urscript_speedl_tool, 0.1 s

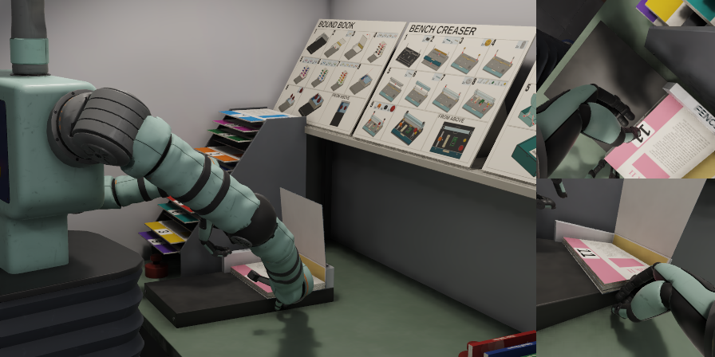R 30 662 1803, -32 81 49, 50 -29 82, 5, tips 13 30 105, 18 48 105, 3 48 105. L -90 556 1912, 70 62 36, 57 -79 23, 11, tips 13 -27 105, 18 -51 105, 3 -52 105. Base. Camera 1507, 0 20 98, 100 0 0

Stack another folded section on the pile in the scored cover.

speedl(in_tool([0.004, 0.000, 0.002, 0.00, 0.00, 0.00]), a=5) # right
rq_move(223) # right
set_thumb([0.000, 0.000, 0.000]) # right
set_index([0.000, 0.000, 0.000]) # right
set_middle([0.000, 0.000, 0.000]) # right
speedl(in_tool([0.116, 0.137, -0.156, -0.31, 0.10, 0.09]), a=5) # left
rq_move(219) # left
set_thumb([0.000, 0.000, 0.000]) # left
set_index([0.000, 0.000, 0.000]) # left
set_middle([0.000, 0.000, 0.000]) # left
set_base([0.000, 0.000, 0.00])
